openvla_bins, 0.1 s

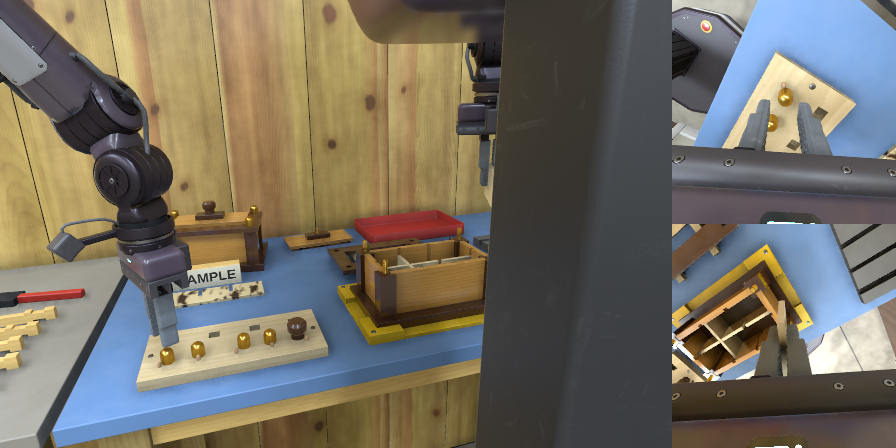R 254 -76 700, 4 95 30, 98 2 -21, 5. L -227 141 556, 5 96 29, -66 -19 72, 27. Base. Camera 351, -4 -96 -29

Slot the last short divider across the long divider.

111 124 125 127 107 121 1 128 128 128 128 128 128 63 128 128 128
